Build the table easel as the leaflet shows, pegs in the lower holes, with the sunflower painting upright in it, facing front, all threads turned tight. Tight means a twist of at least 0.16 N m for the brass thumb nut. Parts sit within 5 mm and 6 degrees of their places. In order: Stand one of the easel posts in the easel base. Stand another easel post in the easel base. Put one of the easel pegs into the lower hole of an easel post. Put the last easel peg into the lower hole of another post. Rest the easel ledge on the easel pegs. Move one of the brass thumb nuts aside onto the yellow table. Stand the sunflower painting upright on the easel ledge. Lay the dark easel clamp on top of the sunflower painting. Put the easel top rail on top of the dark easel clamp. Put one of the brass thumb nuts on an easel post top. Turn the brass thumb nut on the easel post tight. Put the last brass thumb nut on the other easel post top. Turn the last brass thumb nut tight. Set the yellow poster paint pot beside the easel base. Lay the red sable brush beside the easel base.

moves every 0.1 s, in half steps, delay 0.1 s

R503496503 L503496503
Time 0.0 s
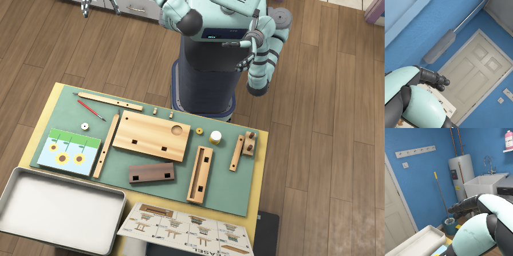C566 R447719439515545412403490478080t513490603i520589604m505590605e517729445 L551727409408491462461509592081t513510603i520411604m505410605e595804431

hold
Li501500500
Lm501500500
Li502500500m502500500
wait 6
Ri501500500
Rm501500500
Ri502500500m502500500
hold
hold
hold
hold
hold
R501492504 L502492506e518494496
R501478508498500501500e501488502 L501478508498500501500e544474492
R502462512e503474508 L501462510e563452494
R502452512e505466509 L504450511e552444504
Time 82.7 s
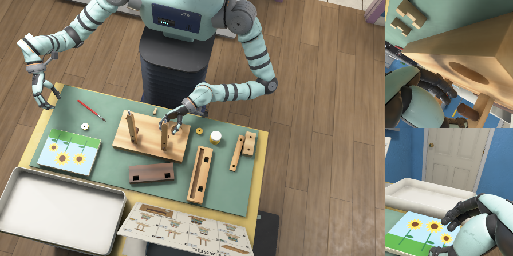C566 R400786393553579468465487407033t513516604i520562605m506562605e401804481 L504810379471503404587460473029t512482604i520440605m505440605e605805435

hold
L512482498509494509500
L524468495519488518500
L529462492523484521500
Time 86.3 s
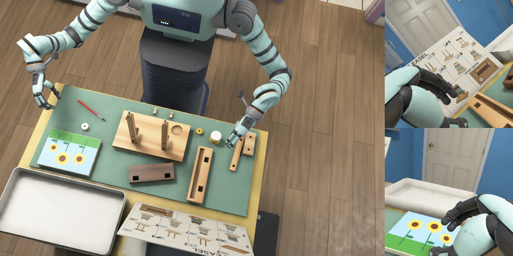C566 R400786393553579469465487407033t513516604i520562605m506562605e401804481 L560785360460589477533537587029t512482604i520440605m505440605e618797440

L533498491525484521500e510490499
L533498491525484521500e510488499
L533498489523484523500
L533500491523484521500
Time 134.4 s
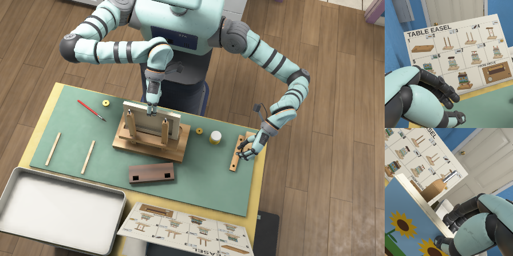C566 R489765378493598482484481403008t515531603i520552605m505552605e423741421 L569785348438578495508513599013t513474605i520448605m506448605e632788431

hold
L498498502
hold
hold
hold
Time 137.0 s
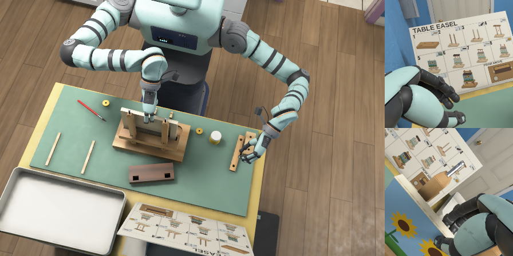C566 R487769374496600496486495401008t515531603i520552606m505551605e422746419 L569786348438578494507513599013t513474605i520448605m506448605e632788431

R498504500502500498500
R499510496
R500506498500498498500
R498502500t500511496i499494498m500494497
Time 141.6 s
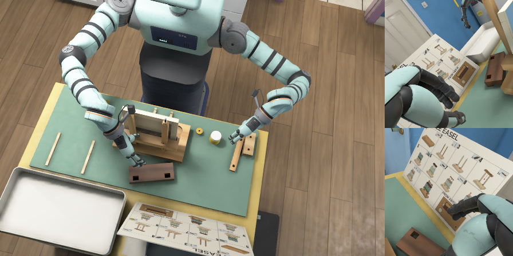C566 R479775342549584524522515404080t513492604i520587605m506587605e420758418 L561777361473596492568525569014t513474605i520447605m506447605e630781424

R484590475497504468500 L483482526486528481500
R487598484495508468500 L483480526486528481500
R489600494494512471500 L483482526486528481500
R491598504494514471500e479588527 L483482526486528481500
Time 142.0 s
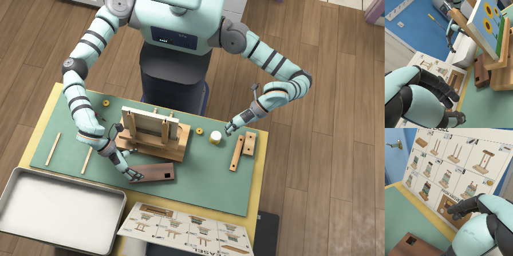C566 R477796337567571520521507402080t513492604i520587605m506587605e416778420 L557773366485598485584521550014t513474605i520447605m506447605e629777422

R493592508495514475500e484582530 L483482526486528481500
R494572509496512480500e493568524 L483484526486528481500
R495550507497510486500 L485488524486528481500
R497524505498506492500 L486486521486528482500
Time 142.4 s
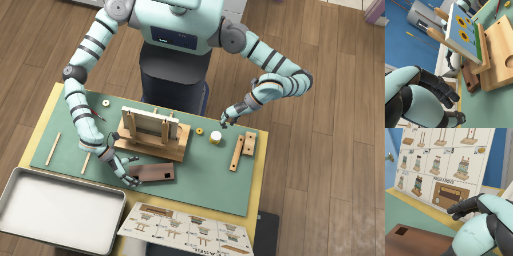C566 R476814337580559510512501401080t513492604i520587605m506587605e412793426 L554770371496597475595512528014t513474605i520447605m506447605e627773419

L484486522486528482500
L484488522486530481500
L484490520484530481500e483494477
L484490520484528483500e481498475
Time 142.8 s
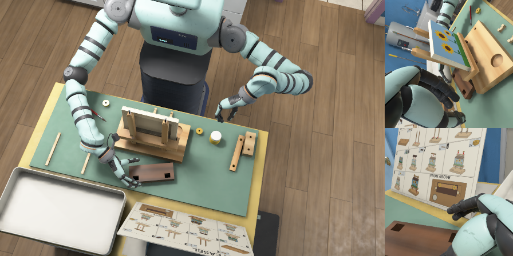C566 R476816338581557509510500401080t513492604i520587605m506587605e412794427 L551768375503593465600499506014t513474605i520447605m506447605e624769415

L483490518486528482500
L483492518486528481500
L485494517486528481500
L485494515486528482500
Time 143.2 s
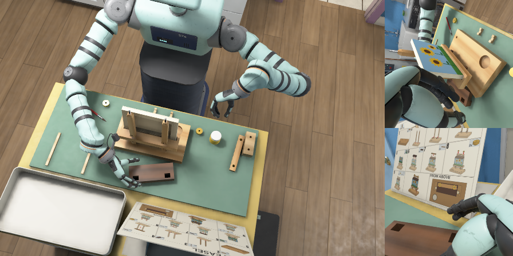C566 R476816338581557509510500401080t513492604i520587605m506587605e412794427 L548767378507588453598485485014t513474605i520447605m506447605e621767411

L484494513486530482500
L484496513484530483500
L484496513484528483500
L484496513486528482500
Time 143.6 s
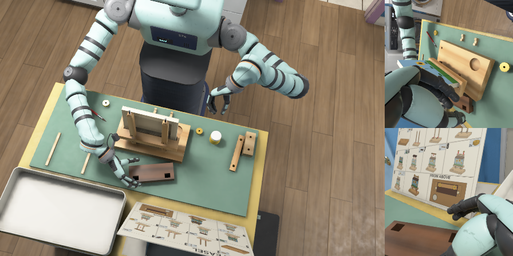C566 R476816338581557509510500401080t513492604i520587605m506587605e412794427 L545766380506581441589469467014t513474605i520447605m506447605e617765408

L484496513486530482500
L486498511486530482500e477504478
L486498511486528482500
L486498511484528483500
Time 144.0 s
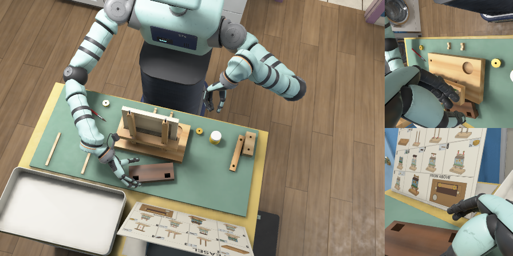C566 R476816338581557509510500401080t513492604i520587605m506587605e412794427 L542766382502573432575453452014t513474605i520447605m506447605e613764404

L486496513484530481500
L486496513486530481500
L484498512486528482500
L486498511484528483500
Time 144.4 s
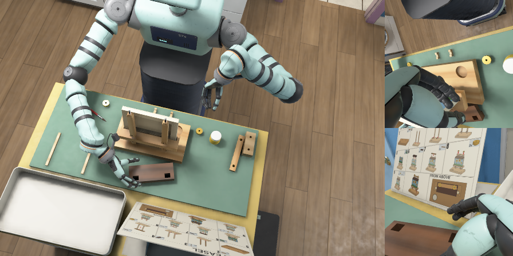C566 R476816338581557509510500401080t513492604i520587605m506587605e412794427 L538766384496565424555438444014t513474605i520447605m506447605e609761401

L486498511484530483500
L486498511486530482500
L486496511486528482500e488488492
L486498511486528481500
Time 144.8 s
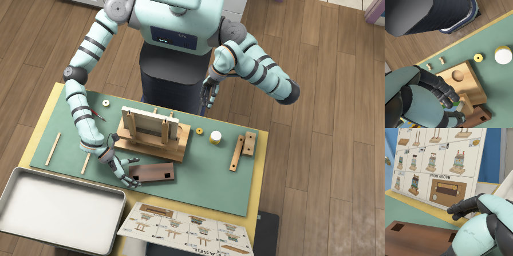C566 R476816338581557509510500401080t513492604i520587605m506587605e412794427 L535766386486557419533425442014t513474605i520447605m506447605e606759399

L488498509486528481500e484486493
L487500507488528480500e487484495
L485500507488528480500e486486493
L485502507488528480500e487484495
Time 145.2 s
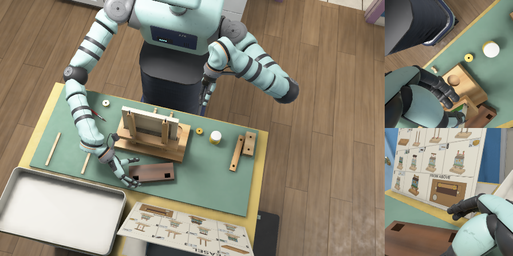C566 R476816338581557509510500401080t513492604i520587605m506587605e412794427 L532766387477551417509416446014t513474605i520447605m506447605e603755398

L485502505489528478500e487482495
L486502503489528478500e483482495
L484502503489528478500e484486493
L484504503489526478500e482488492
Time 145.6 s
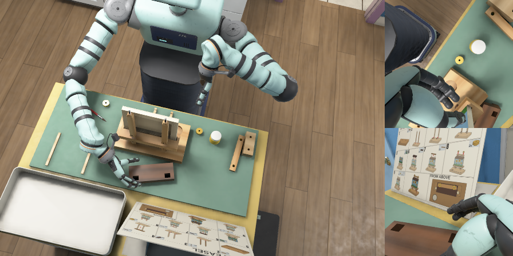C566 R476816338581557509510500401080t513492604i520587605m506587605e412794427 L528767387467548419484412455014t513474605i520447605m506447605e600750397

R500496502 L484504503489526476500e482482493
L484504501489526476500e478482494
L484504501489526476500e477478497
L486506501490526473500e480484494
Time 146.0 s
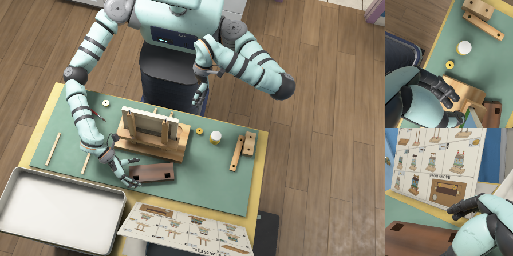C566 R476816337581557509510500401080t513492604i520587605m506587605e413794427 L524769387460548422460414468014t513474605i520447605m506447605e596744396

L485508499490524473500e476484493
L483506497491524475500e473484496
L483506497490524473500e479480496
L484508499490524473500e474484495
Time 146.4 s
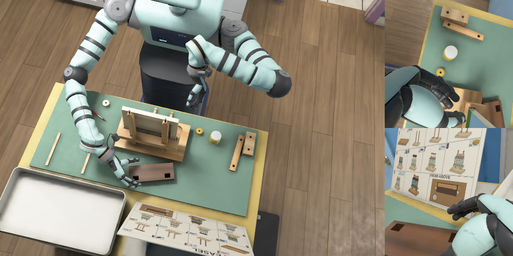C566 R476816337581557509510500401080t513492604i520587605m506587605e413794427 L521771387455551426439423484014t513474605i520447605m506447605e590739396

L484508499492524473500e472490494
L483506497490524473500e472490494
L483506497491524475500e475486497
L484506499491524475500e475488497
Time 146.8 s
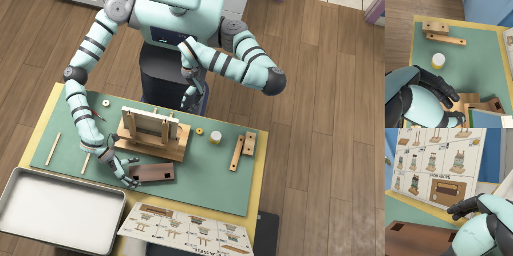C566 R475816337581557509510500401080t513492604i520587605m506587605e413793427 L517773386453555431423437502014t513474605i520447605m506447605e584735395

L485508499490524473500e476494495
L483508497490524473500e475490497
L483508497490524473500
L484506499490524473500
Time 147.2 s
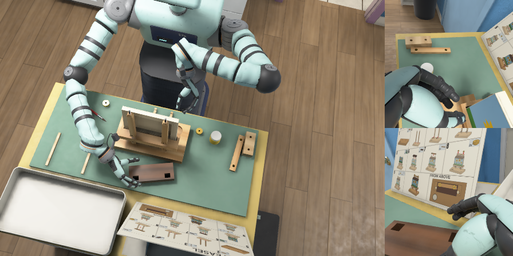C566 R476816338581557509510500401080t513492604i520587605m506587605e413794427 L513776385452560436414454522014t513474605i520447605m506447605e578733395

L484506499490524473500e476498495
L484506499490524473500e477496497
L484506499490524473500e478502494
L483508497490526473500e479502496
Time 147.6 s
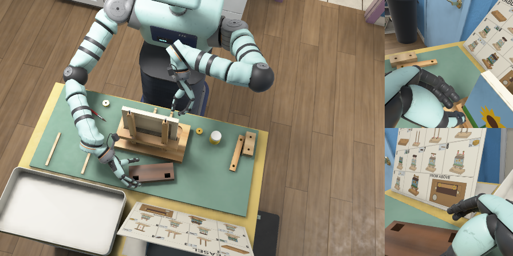C566 R476816338581557509510500401080t513492604i520587605m506587605e412794427 L509778384454565440412475541014t513474605i520447605m506447605e572731395

L483508497491524475500e481502496
L484506499491524475500e481504496
L485504499491522477500e483504497
L492502500495514485500e491504498
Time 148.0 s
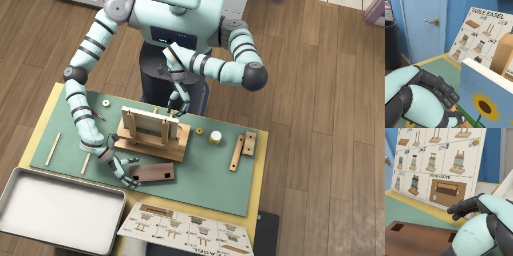C566 R476816338581557509510500401080t513492604i520587605m506587605e412794427 L505781383456570443418495558014t513474605i520447605m506447605e568730395

hold
hold
hold
hold
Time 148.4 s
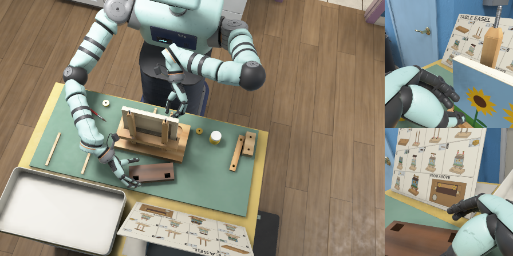C566 R476816338581557509510500401080t513492604i520587605m506587605e412794427 L505781383457571444421500561014t513474605i520447605m506447605e567730395

hold
R503496504 L503498504
R505496503
L502498502
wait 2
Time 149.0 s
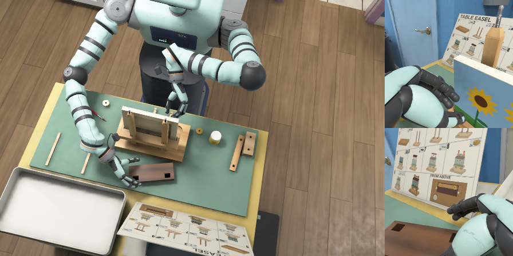C566 R476816338581557509510500401080t513492604i520587605m506587605e412794427 L505781383457571444421500561014t513474605i520447605m506447605e568730395

R507508505
R515522505
R517524505
R515520505t500505501i500496501m500498500
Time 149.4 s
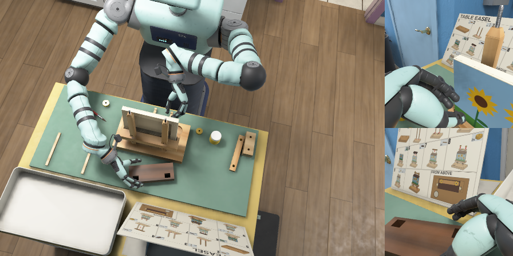C566 R479821338581557509510500401080t513492604i520587605m506587605e414796427 L505781383457571444421500561014t513474605i520447605m506447605e568730395

R513520505t500508501i500494501m500496500
R511518506m500496500
R507508505t500505500i500496500m500495500
R503500504t500503500i500497500m500495500
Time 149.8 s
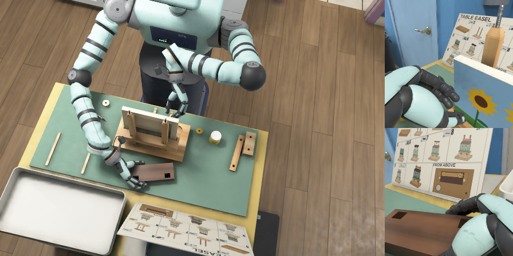C566 R481824338581557509510500401069t513500605i520580606m506582605e416798427 L505781383457571444421500561014t513474605i520447605m506447605e568730395

Rt500503500m500495500
Rt500504500i500497500m500495500
Rt500504500m500495500
Rt500499500i500497500m500495500
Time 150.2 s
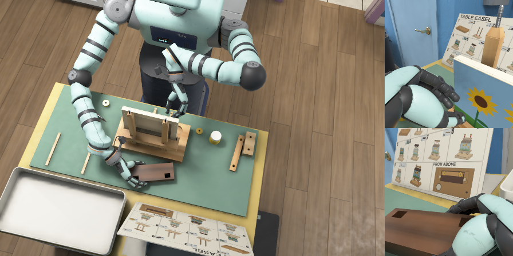C566 R481824338581557509510500401064t513501605i520578606m506577605e416798427 L505781383457571444421500561014t513474605i520447605m506447605e568730395

Rt500499500i500502500m500500499
Rt500508500i500498500m500497499
Rt501519499i499494500m500493499
Rt501525498i499490500m500489499
hold
R500494502t501523498i499488500m499486499
R500482502
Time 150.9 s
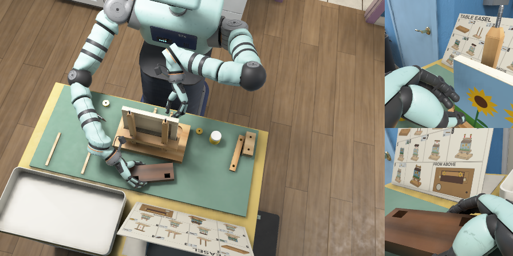C566 R481824338581557509510500401060t513505605i520577606m506577605e416798427 L505781383457571444421500561014t513474605i520447605m506447605e568730395

R500472502
R503468504i500489500m500487499
R503468504
R500478502
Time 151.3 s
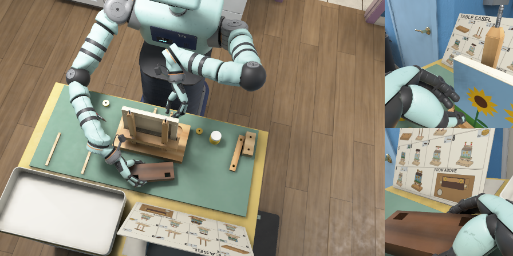C566 R481818338581558509510500401059t512504605i520576606m505576605e414795426 L505781383457571444421500561014t513474605i520447605m506447605e567730395

hold
R501496504
hold
R500492502
R498472500500500498500 L499498496
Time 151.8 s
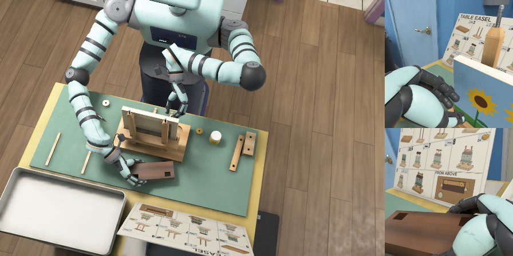C566 R481818338581558509510500401059t512504605i520576606m505576605e414795426 L505781383457571444421500561014t513474605i520447605m506447605e567730395

R498450498500502498500 L499498486
R495424497500504500500 L498496482
R494404493500506500500 L498496482
R494396493500506498500e493438487 L498496482
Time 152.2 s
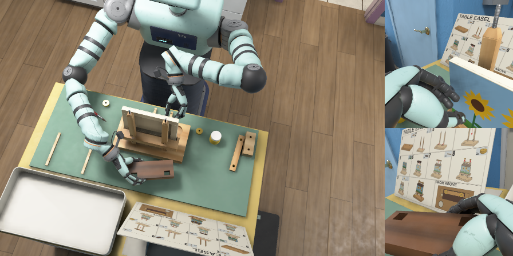C566 R479803337582557506507500400059t512504605i520576606m505576605e411787425 L504781379457571444421500561014t513474605i520447605m506447605e569733394

R492394493500506498500 L499496484
R492392493500506498500 L500498492
R492394493500506498500
R493394495500506500500
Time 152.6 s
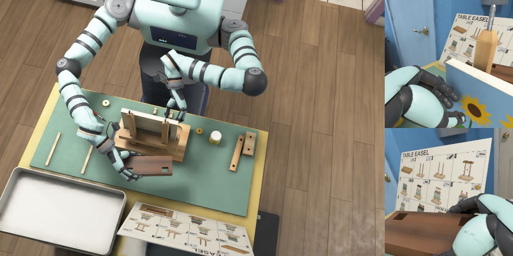C566 R477780334583556502503500400059t512504605i520576606m505576605e410773423 L504781376457571444421500561014t513474605i520447605m506447605e570735393

R494394501500506500500
R496394511500508498500
R496398519500510498500
R497414525500508498500
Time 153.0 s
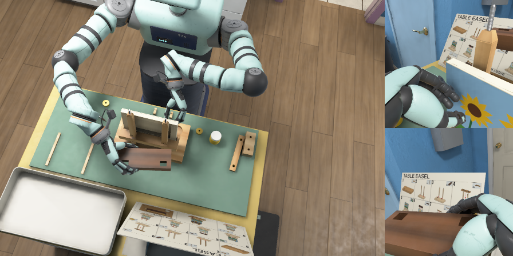C566 R476758336583556498497500400059t512504605i520576606m505576605e410760423 L504781376457571444421500561014t513474605i520447605m506447605e570735393

R496428529500508498500
R500436537500508500500
R500438549500510500500e477456525
R503448573500512498500e460460541
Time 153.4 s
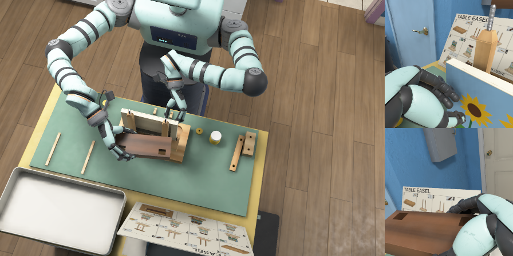C566 R476745342583555493491500400059t512504605i520576606m505576605e405751428 L504781376457571444421500561014t513474605i520447605m506447605e570735393

R507464594500512498500e451466551
R509486602500510498500t503523498e452472555
R508504598502510498500e456482554
R509510584502508500500
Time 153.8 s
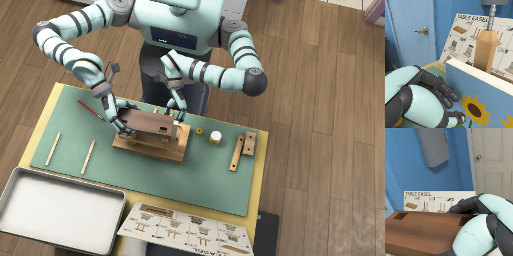C566 R477740361583554484481500402059t512504605i520576606m505576605e394744441 L504781377457571444421500561014t513474605i520447605m506447605e570735393

R509516563502504500500
R506520538502502500500
R504522518
R502514508
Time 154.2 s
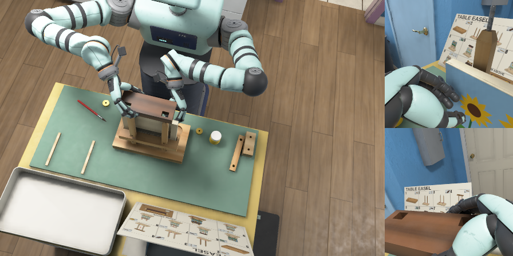C566 R478744372582553481477501403059t513504605i520576606m505576605e391744446 L504781377457571444421500561014t513474605i520447605m506447605e570736393

hold
hold
hold
R505504503498498500500
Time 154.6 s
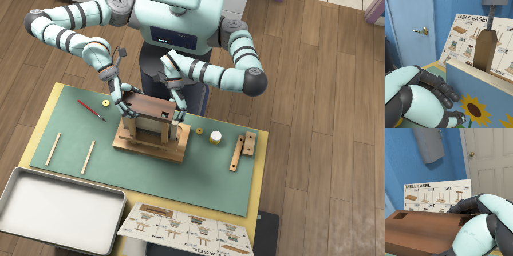C566 R478746373582554481477501403059t513504605i520576606m505576605e390744446 L504781377457571444421500561014t513474605i520447605m506447605e570735393

R505510505
R503512505
R503510504
R502510502
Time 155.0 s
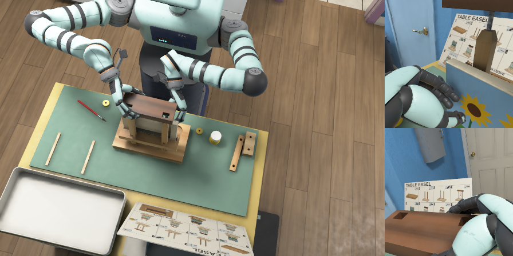C566 R479749373582554482478500402059t513504605i520576606m505576605e390745446 L504781377457571444421500561014t513474605i520447605m506447605e570735393

R502512502
R500510502
R501510504
R501510504
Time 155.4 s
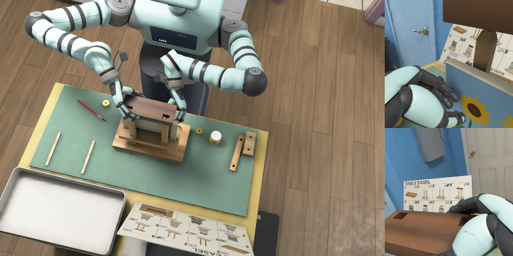C566 R479752373582554482478500402059t513504605i520576606m505576605e389747446 L504781377457571444421500561014t513474605i520447605m506447605e570735393

R502510502t501523498
R502510502
R503510504
R501510504
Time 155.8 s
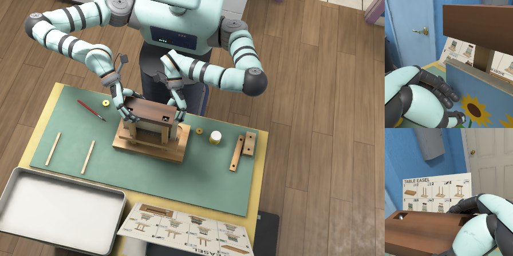C566 R479756373582554482478500402059t513504605i520576606m505576605e389749446 L504781377457571444421500561014t513474605i520447605m506447605e570735393

R500512502
R502512502
R502510502
R502510502
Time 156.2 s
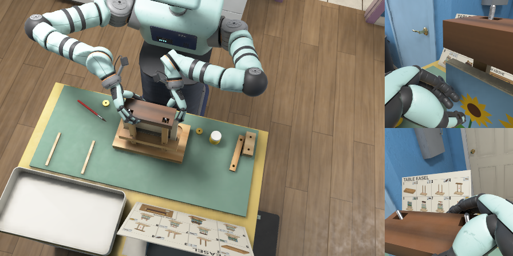C566 R479758373582554482478500402059t513504605i520576606m505576605e389750446 L504781377457571444421500561014t513474605i520447605m506447605e570735393

R501510504
R501504504
hold
hold
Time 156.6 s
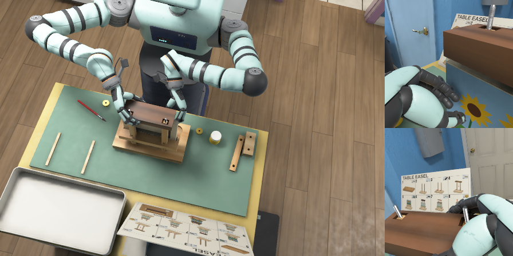C566 R479760373582554482478500402059t513504605i520576606m505576605e388751446 L504781377457571444421500561014t513474605i520447605m506447605e570735393

R503506504
R503514504
R502516502
R502518502
R501518504
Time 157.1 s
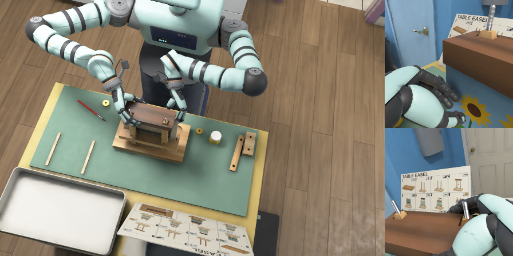C566 R479764373582554482478500402059t513504605i520576606m505576605e388754446 L504781377457571444421500561014t513474605i520447605m506447605e570735393

R501514504
R502508502
Rt501518499i499492500m500490499
Rt500506500i500497500m500497500
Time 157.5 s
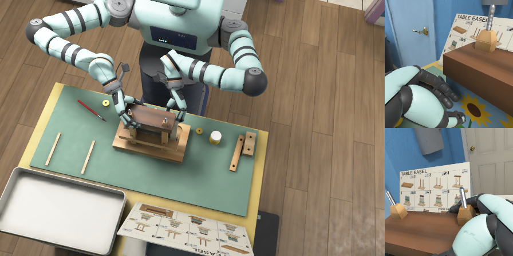C566 R479767373582554482478500402059t513504605i520576606m505576605e388755446 L504781377457571444421500561014t513474605i520447605m506447605e570735393

Rt500499500i500501500m500501500
R501498504500502500500t500499500i500501500m500501500
Rt500498500i500502500m500502500
Rt500498500i500502500m500502500
R502496502t500494500i500506500m500506500
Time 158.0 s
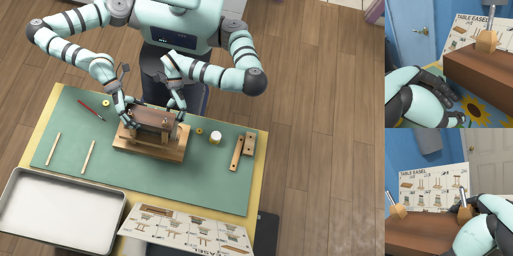C566 R479767373582554481477500403065t513501605i520579605m505579605e388755446 L504781377457571444421500561014t513474605i520447605m506447605e570735393

Rt500492500i500509499m500507500
Ri500508499m500505500
Ri500505499
R501496504
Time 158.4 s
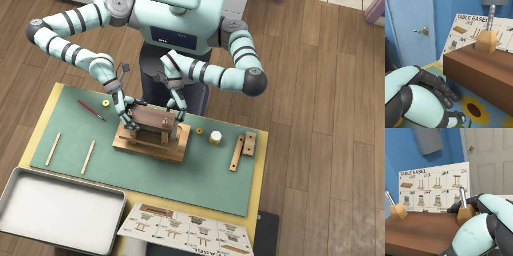C566 R479767373582554481477501403080t513493604i520589604m505585605e388755446 L504781377457571444421500561014t513474605i520447605m506447605e570735393

R487488505
R475478507
R471474510i500498501
R473474510i500496501
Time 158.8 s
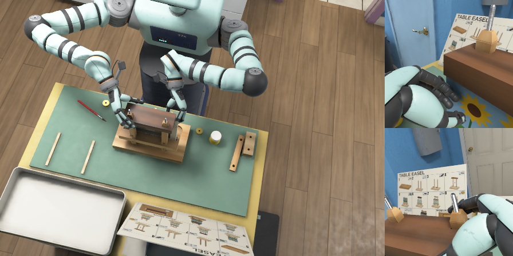C566 R474764374582554481477500403080t513493604i520589604m505585605e385753450 L504781377457571444421500561014t513474605i520447605m506447605e570735393

R485484505
R496494503
hold
hold
